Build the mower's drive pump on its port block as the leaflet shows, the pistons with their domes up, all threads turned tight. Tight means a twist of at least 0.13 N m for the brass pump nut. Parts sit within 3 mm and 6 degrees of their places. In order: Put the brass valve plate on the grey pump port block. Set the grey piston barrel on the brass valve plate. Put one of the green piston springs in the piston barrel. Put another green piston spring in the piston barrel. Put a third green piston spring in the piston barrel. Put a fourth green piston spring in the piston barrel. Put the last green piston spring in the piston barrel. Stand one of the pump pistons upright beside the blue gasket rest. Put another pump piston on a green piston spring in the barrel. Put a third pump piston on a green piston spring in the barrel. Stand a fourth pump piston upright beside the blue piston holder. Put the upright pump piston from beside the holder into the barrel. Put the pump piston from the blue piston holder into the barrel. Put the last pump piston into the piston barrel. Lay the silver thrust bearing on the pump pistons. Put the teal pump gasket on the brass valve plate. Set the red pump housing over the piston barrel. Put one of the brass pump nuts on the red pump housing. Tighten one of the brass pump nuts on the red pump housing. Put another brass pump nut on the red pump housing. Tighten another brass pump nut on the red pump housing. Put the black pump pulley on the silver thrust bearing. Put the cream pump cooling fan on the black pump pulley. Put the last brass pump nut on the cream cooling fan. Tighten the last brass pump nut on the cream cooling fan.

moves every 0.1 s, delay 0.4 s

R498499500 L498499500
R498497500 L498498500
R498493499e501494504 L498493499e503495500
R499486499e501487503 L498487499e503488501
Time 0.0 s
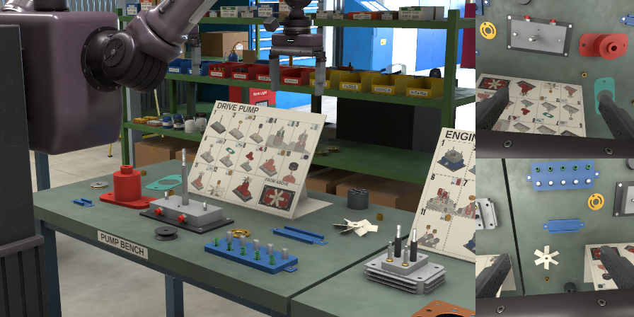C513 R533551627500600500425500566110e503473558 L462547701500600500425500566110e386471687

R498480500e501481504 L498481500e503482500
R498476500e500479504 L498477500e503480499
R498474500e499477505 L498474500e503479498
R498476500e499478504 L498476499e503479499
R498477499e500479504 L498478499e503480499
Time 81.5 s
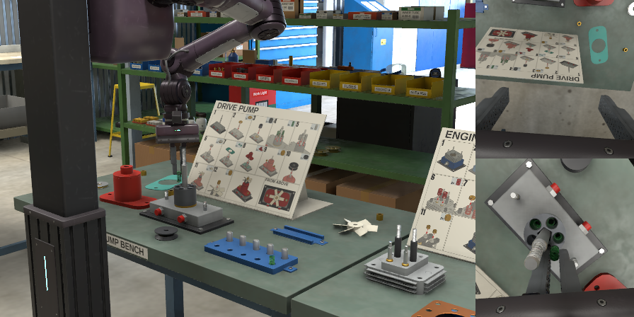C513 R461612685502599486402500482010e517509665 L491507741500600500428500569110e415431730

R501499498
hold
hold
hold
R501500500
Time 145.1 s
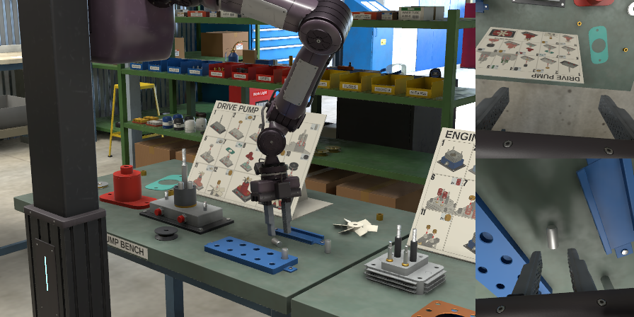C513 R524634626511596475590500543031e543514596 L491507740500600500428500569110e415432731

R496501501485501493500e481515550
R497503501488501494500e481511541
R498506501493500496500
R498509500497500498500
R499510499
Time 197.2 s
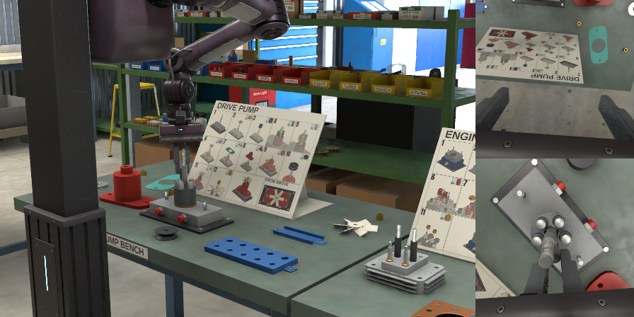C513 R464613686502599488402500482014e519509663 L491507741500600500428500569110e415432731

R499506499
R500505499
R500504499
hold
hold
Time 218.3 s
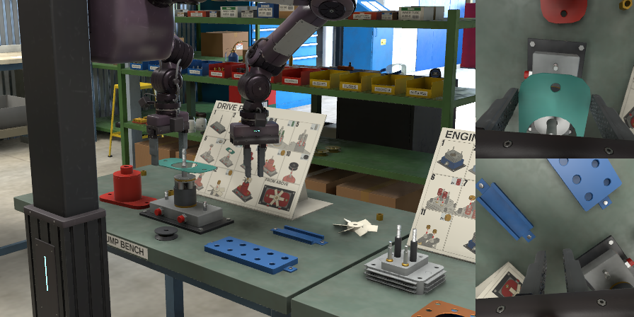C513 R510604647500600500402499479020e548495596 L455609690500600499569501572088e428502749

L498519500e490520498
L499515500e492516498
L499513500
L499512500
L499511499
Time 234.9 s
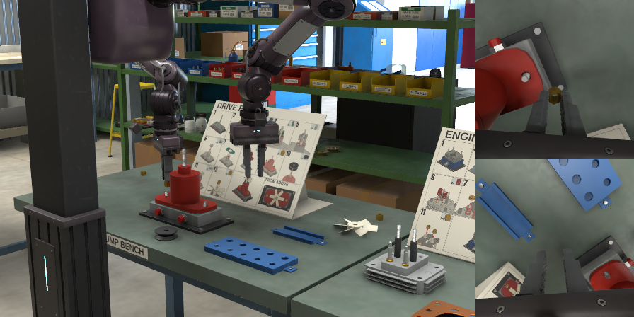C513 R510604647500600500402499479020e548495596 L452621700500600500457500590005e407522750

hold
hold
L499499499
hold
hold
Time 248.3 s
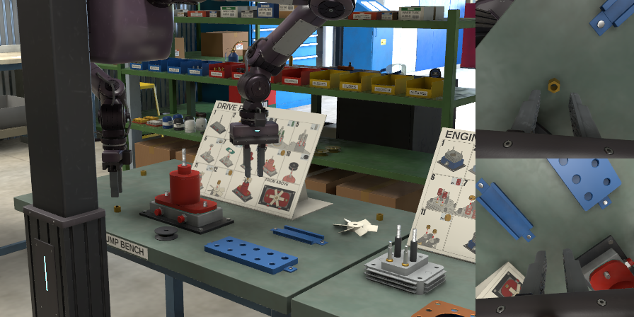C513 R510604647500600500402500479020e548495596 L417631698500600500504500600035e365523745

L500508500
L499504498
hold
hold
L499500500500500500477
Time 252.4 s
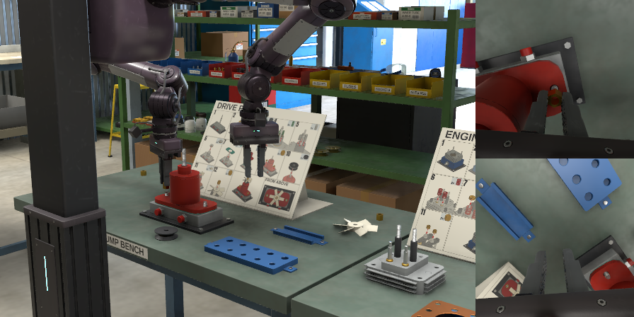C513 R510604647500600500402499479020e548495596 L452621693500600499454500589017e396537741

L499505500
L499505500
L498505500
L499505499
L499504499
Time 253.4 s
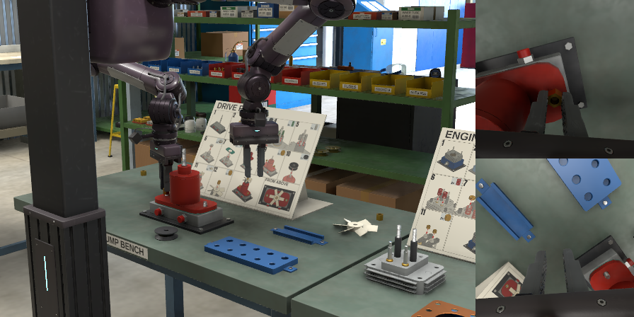C513 R510604647500600500402500479020e548495596 L452625693500600499454500589017e396538740

L499503500500542500500e512490508
L499503500500548501500
L499503500500551500500
L499503499500551500500
L499503499500552500500e516487507
L499503499500552500500
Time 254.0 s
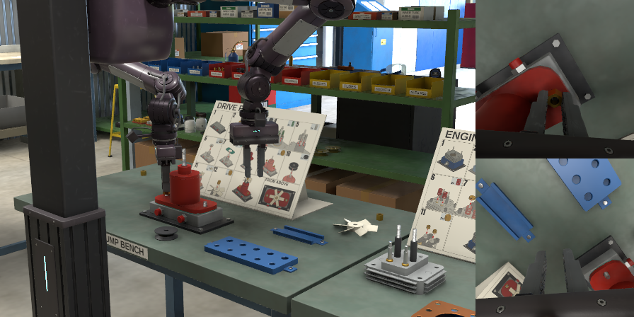C513 R510604647500600500402500479020e548495596 L452625693500600500502500600017e400534743

L499503499500552500500
L499503499500551500500e516486505
L499503499500551500500
L499502499500552500500
L499502499500552500500
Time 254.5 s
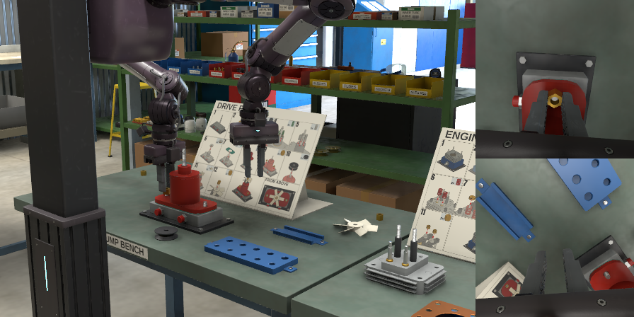C513 R510604647500600500402500479020e548495596 L452626693500600500583500555017e407527746

L499502499500552500500e519484502
L499502499500552500500
L499502499500551500500
L498502499500551500500
L498502499500552500500e511492499
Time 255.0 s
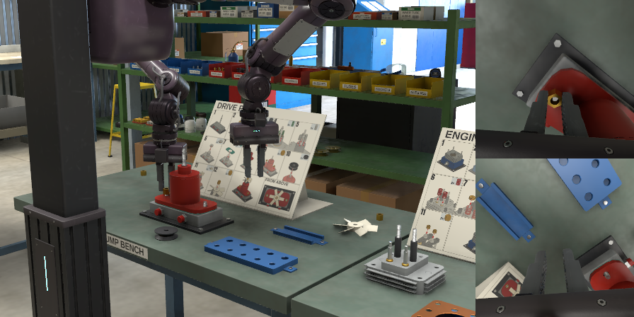C513 R510604647500600500402499479020e548495596 L452626693500600500593500463017e417519748

L498502500500552500500e501500500
L498502500499552500500e497503500
L498502500500552500500e502499499
L498502500500551500500e502499499
L498502500500551500500e500502499
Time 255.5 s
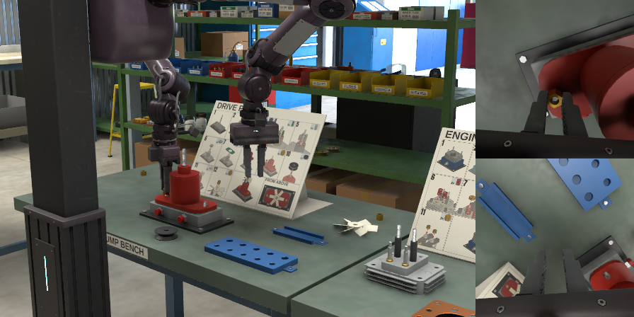C513 R510604647499600500402499479020e548495596 L452626693500600500521500402017e423514748

L498502500500552500500e500502499
L498502500500552500500e500501499
L498502500500550500500e498503499
L499502500500545500500
L499502500500537500510e508495498
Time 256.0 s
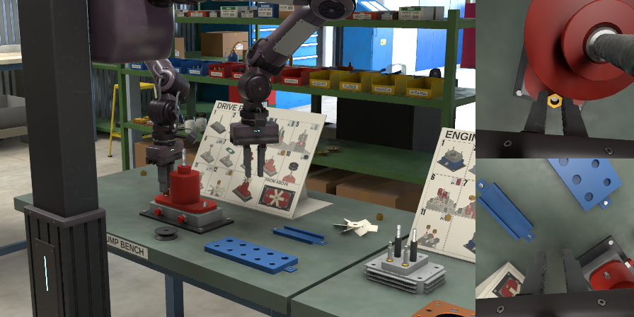C513 R510604647500600500402499479020e548495596 L452626693500600500432500427017e423514748

L499502500500522500500
hold
hold
hold
hold
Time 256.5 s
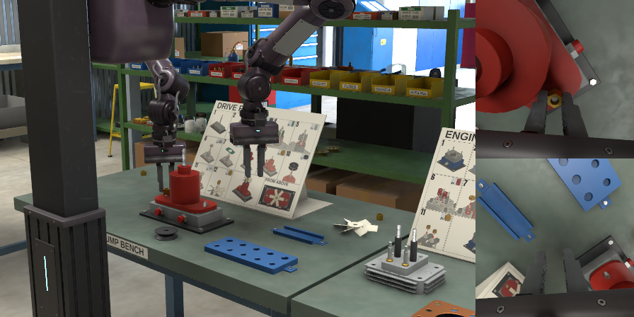C513 R510604647500600500402500479020e548495596 L452626693500600500400500499017e425512748

hold
L498498499
L498497499500498500500
L499498500500485500500
L499499500500470500500
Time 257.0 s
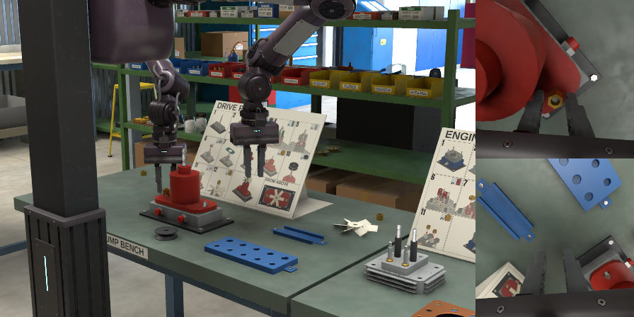C513 R510604647499600500402499479020e548495596 L452627693500600500400500501027e425512748

L499500500500459500500
L498500500500452500500
L498500500500450500500
L499500500500449500500
L499500500501449500500
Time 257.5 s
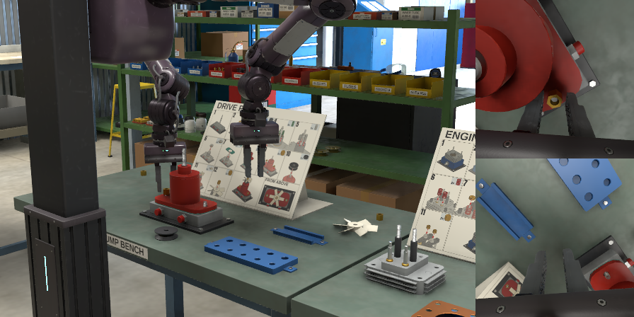C513 R510604647499600500402499479020e548495596 L452626693500600500404500470027e421516748

L499500500501449500500
L499500500500449500500
L499500500500449500500
L499500499500449500500
L499500500501449500500
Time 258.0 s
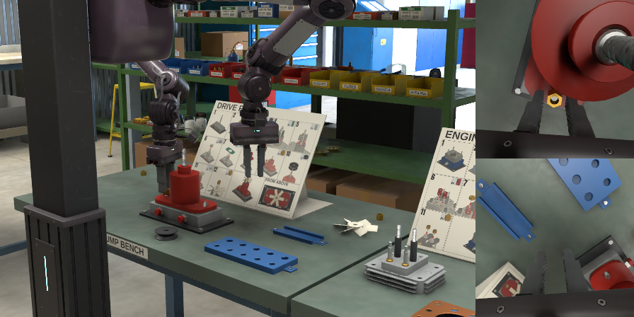C513 R510604647499600500402499479020e548495596 L452626693500600500469500405027e411524747

L498499500501449500500
L499499500500448499500
L499500499500448499500e489510494
L499500499500449500500
L499500500500449500500
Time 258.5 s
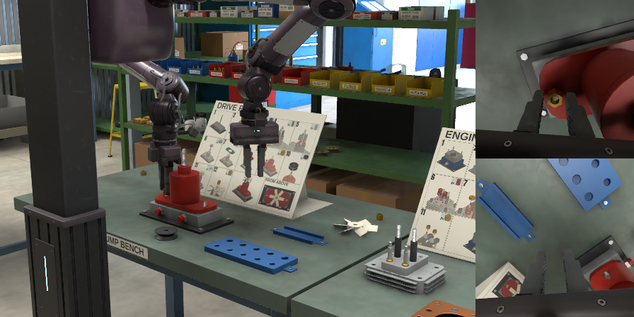C513 R510604647499600500402499479020e548495596 L452626693500600500562500421027e403532744

L499500500500449500500
L499500500501449500500
L499499499500449500500
L499499499500449500500
L499500500500449500500
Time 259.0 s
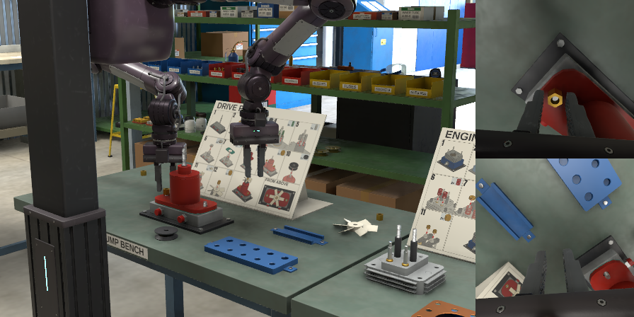C513 R510604647499600500402499479020e548495596 L452626693500600500600500508027e396538740

L499500500500449500500e493508490
L499500500500449500500
L499500499500449500500
L498500499500450500500
L499500500500455500500
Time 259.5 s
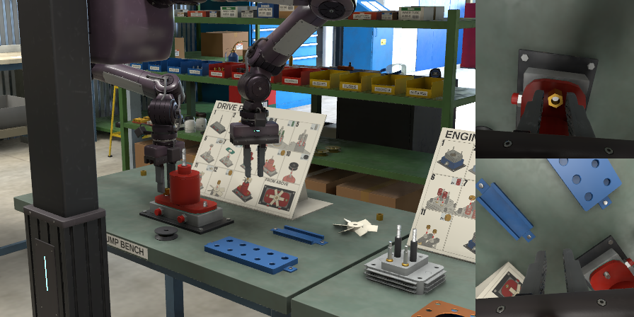C513 R510604647500600500402499479020e548495596 L452626693500600500550500587027e390544734

L499499500500464500500
L499499500500479500500
L499500499500493500500
hold
hold
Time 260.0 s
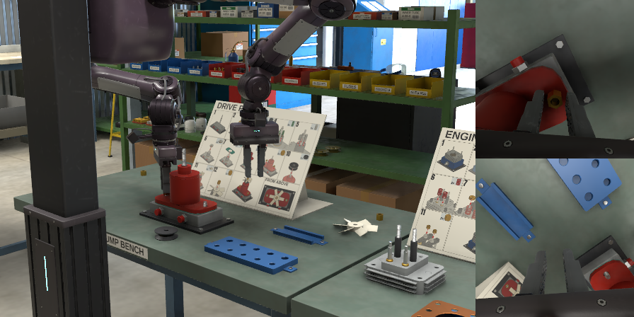C513 R510604647500600500402499479020e548495596 L452626693500600500462500593027e385548727

hold
hold
L499499500
hold
L499499499
L499499499
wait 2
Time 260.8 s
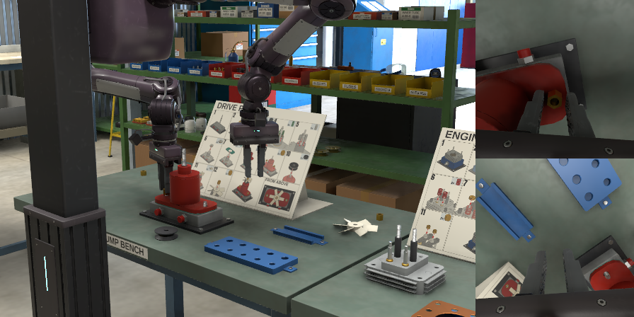C513 R510604647500600500402499479020e548495596 L452626693500600500452500588027e385549727

L499500500500500500474
hold
hold
L499499500
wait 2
L499499499500508500500
L499499500500523500500
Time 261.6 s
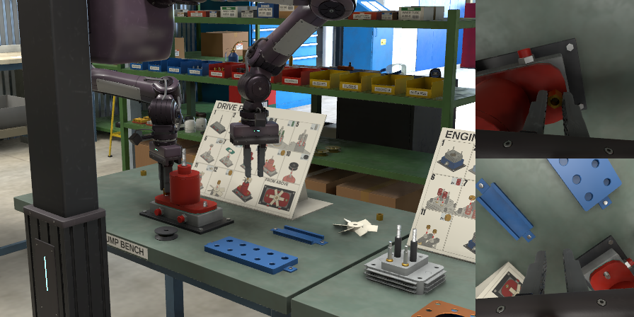C513 R510604647500600500402499479020e548495596 L452626693500600500452500588017e385549727

L499499499500538500500e509491513
L499499499500547500500
L499499499500551500500
L499499499500553500500
L499499499500553500500
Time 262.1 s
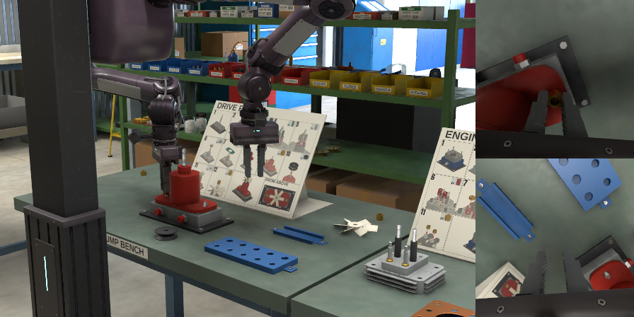C513 R510604647500600500402500479020e548495596 L452626693500600500482500598016e387547730

L499499499500554500500
L499499498499554500500
L499499498499553500500e513488513
L499499498499553500500
L499499498499553500500
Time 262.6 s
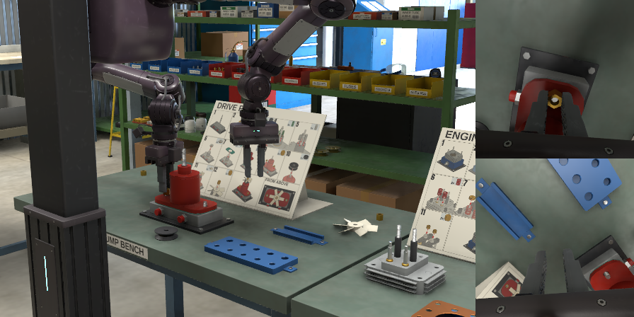C513 R510604647500600500402499479020e548495596 L452626693500600500573500568016e392541736

L498499498500553500500
L498499498500553500500
L498499498499554500500
L498499498499554500500e516485508
L498499498500553500500
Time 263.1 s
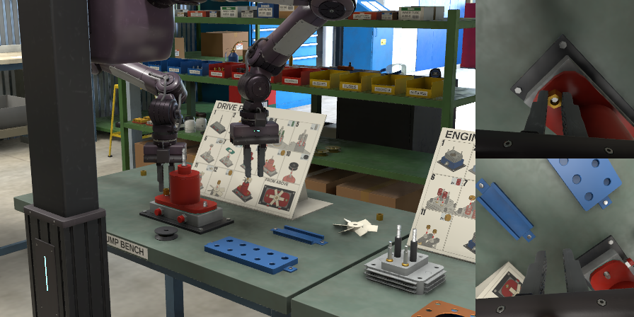C513 R510604647500600500402499479020e548495596 L452626693500600501596500474016e399535742

L497499498500553500500
L497499498499553501500
L497499499500553501500
L497499499500554500500
L497499499500554501500
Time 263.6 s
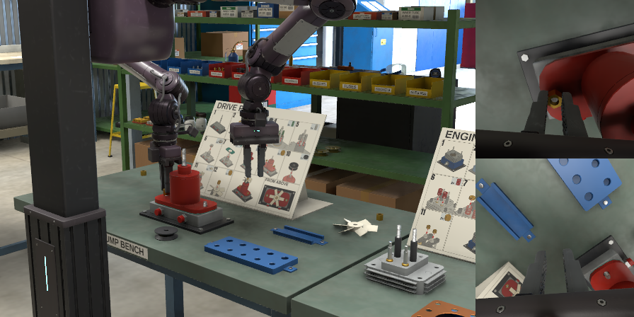C513 R510604647499600500402499479020e548495596 L452626693501600500528500404016e407528746

L497499499500554501500
L497499500500553501500
L498499500500550501500
L498499500500544500500
L498499500500530500510
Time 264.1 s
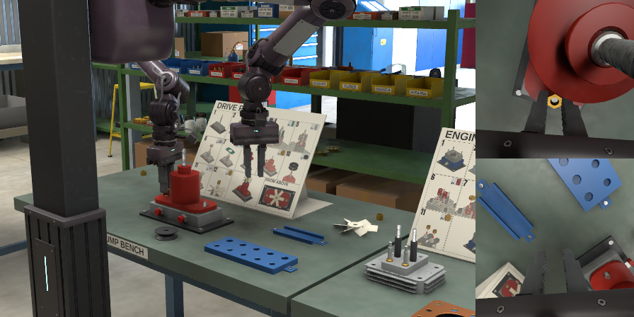C513 R510604647499600500402499479020e548495596 L452626693500600500433500425016e416520748

L498499500500513501500
hold
L499499500500500500500
hold
L499499501
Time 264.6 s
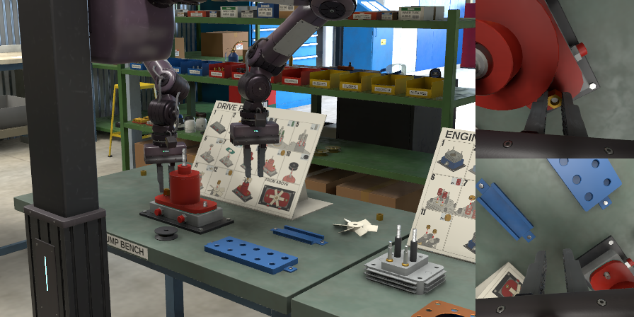C513 R510604647499600500402499479020e548495596 L452626693500600500402500482022e422515748

L499499501500492500500
L499499500500477500500
L499499500500464500500
L499500500500455500500
L499500500501450500500
L498500499501449500500e486513498
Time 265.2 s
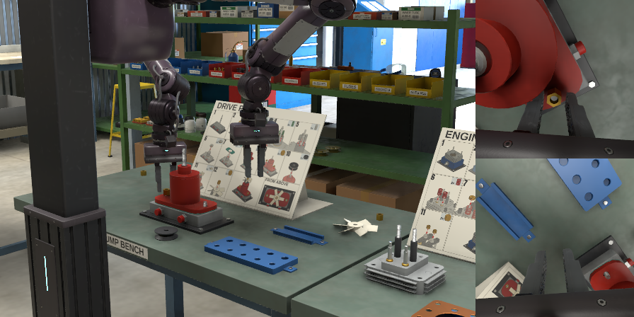C513 R510604647499600500402499479020e548495596 L452626693500600500404500473026e420516748

L499500499500449499500
L499500500500449499500
L499499500500449500500
L499499500501449500500
L499500500501449500500
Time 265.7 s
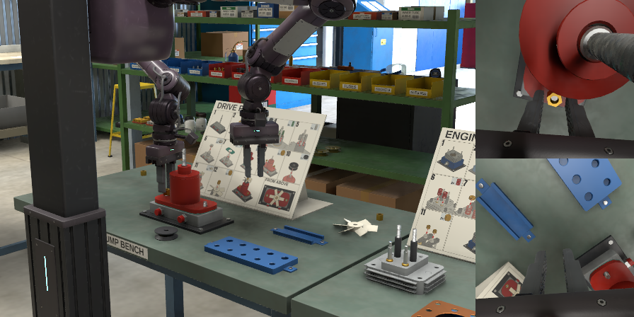C513 R510604647499600500402499479020e548495596 L452626693499600500461500408026e412523747

L499500500500449500500
L499500500500449500500
L498500500500449500500
L499500499501448500500e491510494
L499499499501449500500
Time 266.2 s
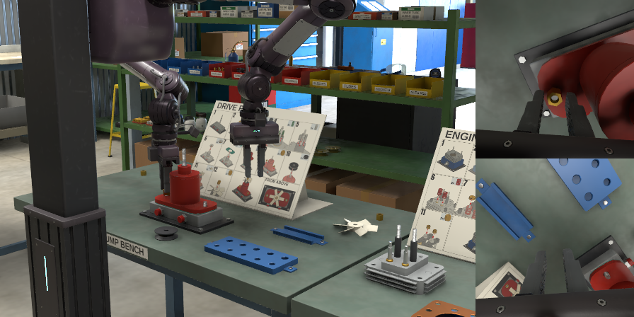C513 R510604647499600500402499479020e548495596 L452626693500600500554500416026e403531745

L500499499500449500500
L499500499500449500500
L498500500501449500500
L498500500501449500500
L499500500500448500500
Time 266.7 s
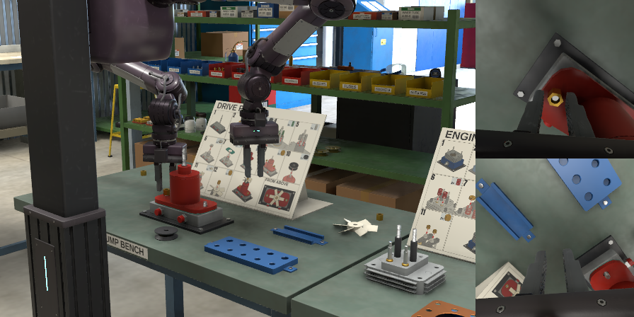C513 R510604647500600500402499479020e548495596 L452626693500600500600500498026e397537740

L499500500500449500500
L499500500500449500500
L499499499500449500500e493508490
L499499500501449500500
L499500500501449500500
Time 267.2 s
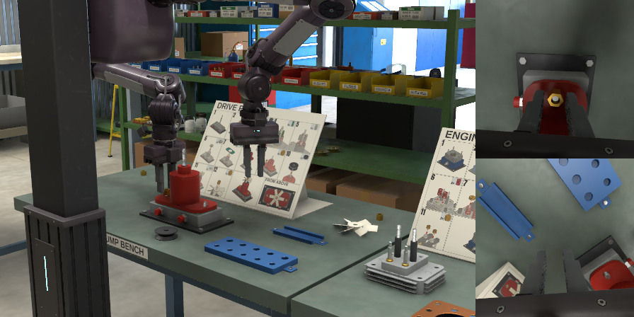C513 R510604647500600500402499479020e548495596 L452626693500600500557500582026e390543734

L499500499500452500500
L499499499500458500500
L499499500500471500500
L499500500500487499500
hold
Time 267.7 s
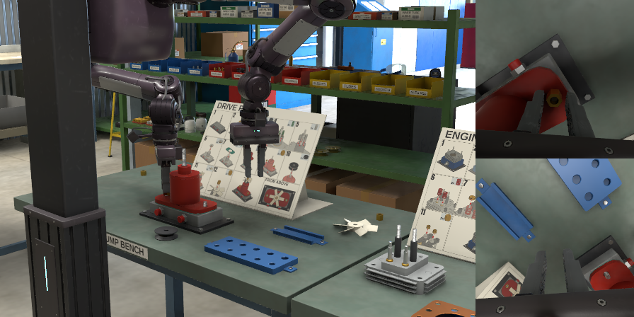C513 R510604647499600500402499479020e548495596 L452626693499600500465500594026e386548728

hold
hold
L499499500500500500474
hold
hold
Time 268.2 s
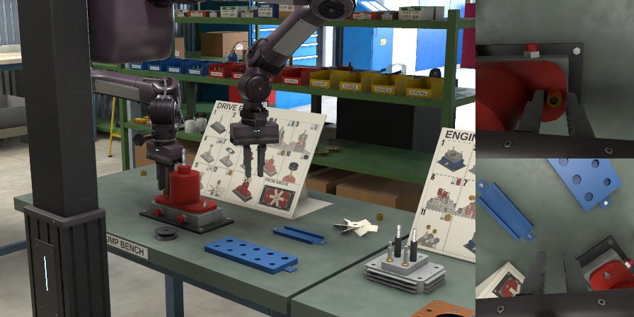C513 R510604647500600500402499479020e548495596 L452626693500600500435500576026e384550725

L499500499
hold
L499500500
L499500500501508500500
L499500500501523500500
L499500500500536500500
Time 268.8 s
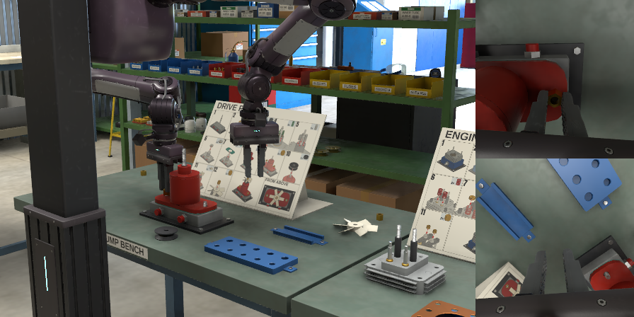C513 R510604647499600500402499479020e548495596 L452626693500600500435500576016e384550725

L499500500500545500500
L499500500500549500500
L499500500500551500500e513489515
L499500499500551500500
L499500499500550500500
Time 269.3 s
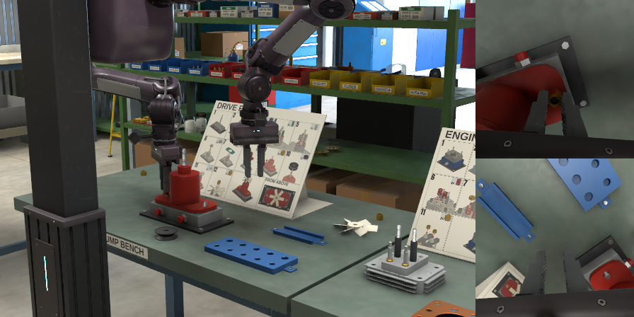C513 R510604647500600500402499479020e548495596 L452626693500600500480500598016e386547729

L499500499500551500500
L499500499500551500500
L499500499500551500500
L499500498500551500500
L499500498500551500500
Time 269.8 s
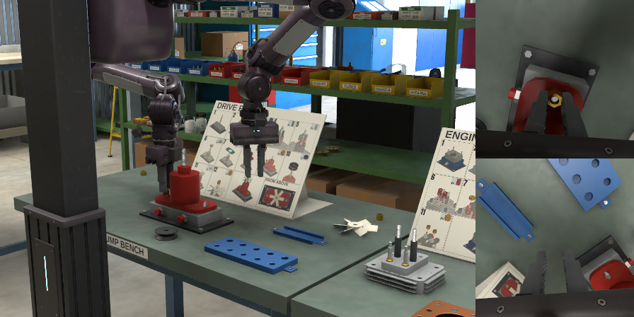C513 R510604647500600500402499479020e548495596 L452626693500600500569500572016e392541736

L499500498500551500500e515487510
L498500498500551500500
L498500498500551501500
L498500498500551501500
L498500498499552500500
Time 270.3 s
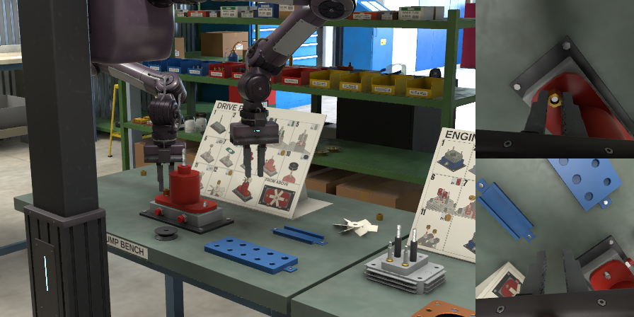C513 R510604647500600500402500479020e548495596 L452626693500600500599500484016e398535742

L498500499499552500500
L498500499500551501500
L498500499500551501500
L497500499500551500500
L497500499500551500500
